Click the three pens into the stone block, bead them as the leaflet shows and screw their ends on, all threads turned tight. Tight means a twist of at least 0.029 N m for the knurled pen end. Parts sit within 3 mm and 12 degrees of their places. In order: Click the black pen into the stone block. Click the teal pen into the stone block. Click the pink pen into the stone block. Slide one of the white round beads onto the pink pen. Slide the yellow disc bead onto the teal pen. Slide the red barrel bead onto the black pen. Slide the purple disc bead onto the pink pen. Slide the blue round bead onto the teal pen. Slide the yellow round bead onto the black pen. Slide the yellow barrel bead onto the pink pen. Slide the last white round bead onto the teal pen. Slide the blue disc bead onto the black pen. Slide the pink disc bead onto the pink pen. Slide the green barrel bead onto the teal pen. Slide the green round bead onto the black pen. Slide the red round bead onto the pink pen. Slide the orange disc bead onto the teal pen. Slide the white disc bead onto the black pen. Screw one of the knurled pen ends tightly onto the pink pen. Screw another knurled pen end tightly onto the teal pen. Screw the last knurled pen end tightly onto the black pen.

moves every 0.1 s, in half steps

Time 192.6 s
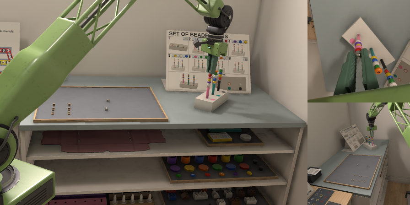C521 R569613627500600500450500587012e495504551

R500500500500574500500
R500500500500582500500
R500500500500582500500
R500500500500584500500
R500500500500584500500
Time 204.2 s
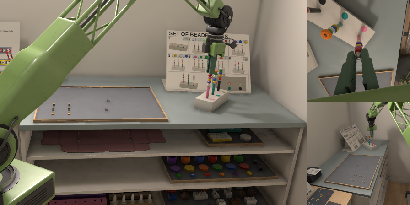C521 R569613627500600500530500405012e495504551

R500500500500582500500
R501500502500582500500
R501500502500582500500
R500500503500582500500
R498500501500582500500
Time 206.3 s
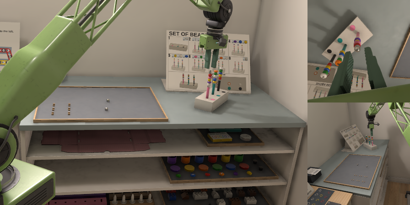C521 R567605627500600500414500448024e492500549

R421472494500490500500
R414500492500480500500
R424518494498472501500
R435520495498466501500
R444522496500462500500
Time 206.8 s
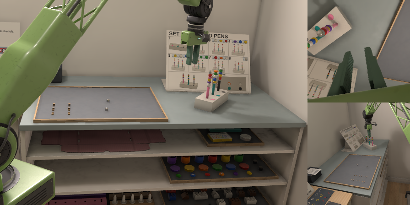C521 R547605626500600500426500433024e480490547

R444520496500462500500
R446522496500464500500
R446524496498464501500
R445520494500462500500
R446520496500462500500
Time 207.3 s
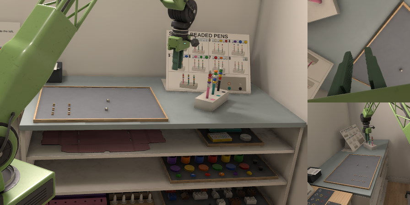C521 R532610625501600500453501411024e472486547

R446520496501462502500
R445522497500464503500
R445522494498464501500
R446522496500464500500
R445520494500462500500
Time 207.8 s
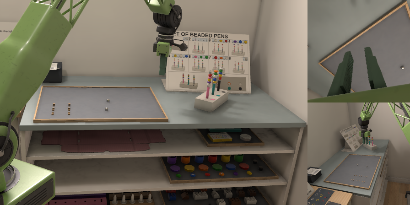C521 R518616623500600500486500401024e465483548

R445520494500462500500
R445522497500464500500
R445522497500464500500
R446522496500462500500
R445522494500462500500
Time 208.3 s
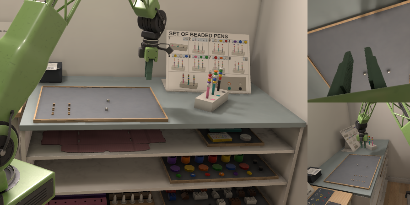C521 R503622622500600500521500402024e459481549

R444522496500464500500
R446520496498464501500
R446520496498462501500
R446522496500462500500
R444522496500464500500
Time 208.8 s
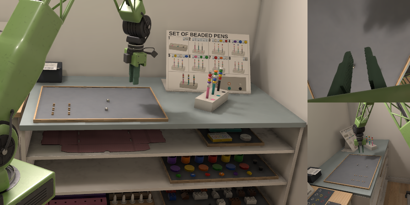C521 R488628621500600500553500415024e452480551

R445522494500464500500
R446522496500462500500
R444522496500464500500
R438534495500468500500
R435546495500472500500
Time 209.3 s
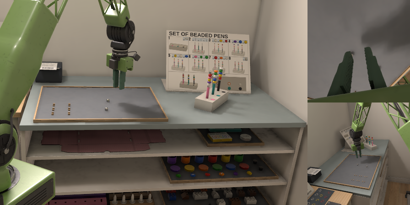C521 R473635620501600500578500437024e445480555

R446546496498482501500
R463536497500492503500
R482520497
R492506499500500500500
hold
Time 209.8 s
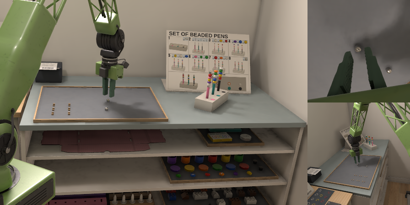C521 R464642619500600500583500444024e442483560

R500500500
hold
hold
R501514502
R501526502
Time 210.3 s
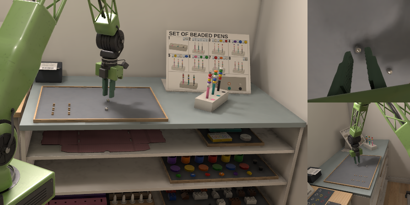C521 R465644619500600500583500444024e442483560

R501532502
R500526500
R500520500
R500512500
hold
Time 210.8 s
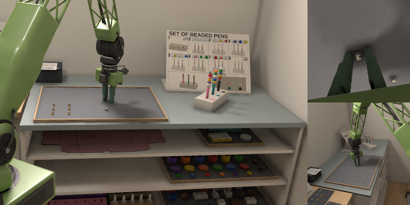C521 R465650620500600500583500444024e444487564

hold
R500500500500500500485
hold
hold
hold
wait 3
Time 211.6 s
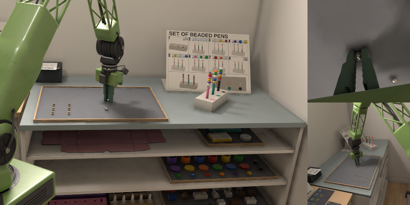C521 R465650620500600500583500444012e444487564

hold
R500496500
R500476500
R503452500500498500500
R515428503500492500500
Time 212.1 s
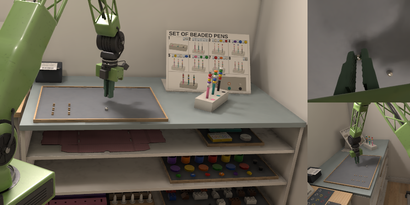C521 R465643620500600500583500445012e443484561

R532418507500484500500
R553430510500476500500
R570452514500468500500
R580472516500464500500
R578476514500462500500
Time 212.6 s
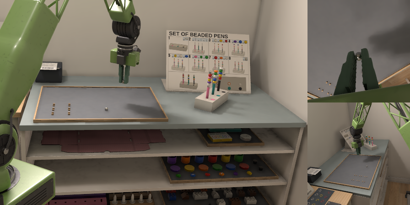C521 R482628623500600501595500469012e447479552

R578478514500462500500
R580478516500462500500
R580476516500464500500
R578476514499464498500
R578478514500462497500
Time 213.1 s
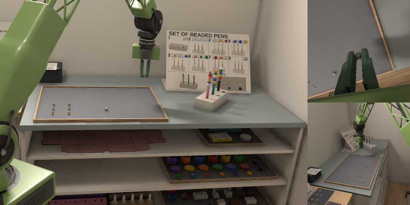C521 R503622627500600500600500503012e458482552

R577478516502462499500
R578478514500464500500
R578476514500464500500
R578478514500464500500
R577478516502464499500
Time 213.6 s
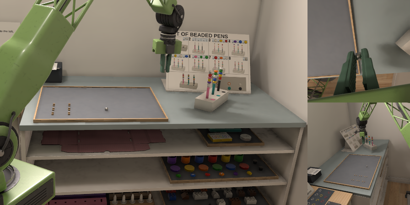C521 R523616631499600500593501537012e468487552

R578478517502464499500
R578476514502462499500
R578478514499462498500
R578478514499464498500
R578478517500464500500
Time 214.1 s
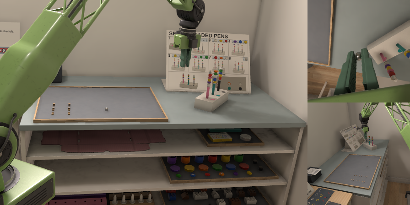C521 R544609635500600500575500566012e479494553

R580478516502464499500
R582480516502464499500
R588486517500466500500
R597496517500472500500
R594506520502482499500
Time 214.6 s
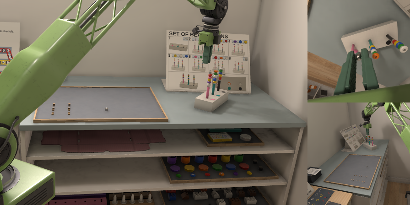C521 R568606639499600500552500585012e492506557

R577512516502490499500
R553514510
R526508506
R510504502
hold
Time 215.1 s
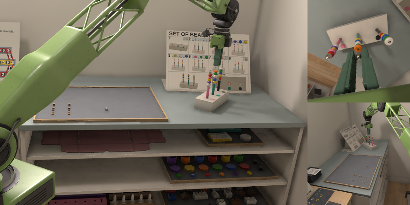C521 R577608641500600501550500587012e500516560

hold
hold
hold
R500508500
R498518501
R498520501
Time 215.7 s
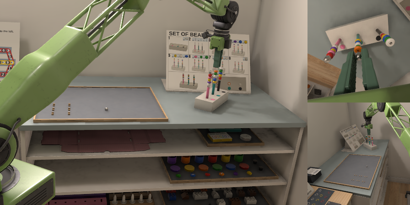C521 R577610641500600501550500586012e500517560

R500516500
R500514500
R500514500
R500508500
hold
hold
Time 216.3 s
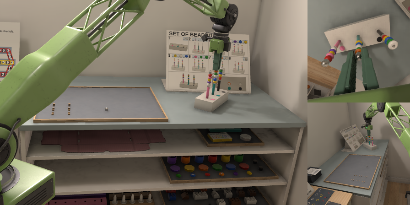C521 R577612641500600501550499586012e501517560

R500506500500534500500
R500506500500568500500
R501506502498582501500
R501506502498582501500
R501506502500582500500
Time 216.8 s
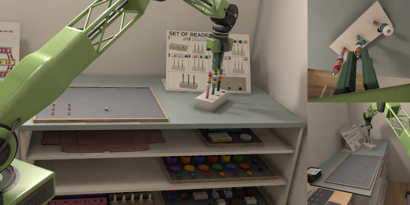C521 R577612641500600500587500549012e501518560

R500506500500582500500
R500504500500584500500
R501504502500584500500
R501504502500582500500
R500504500500582500500
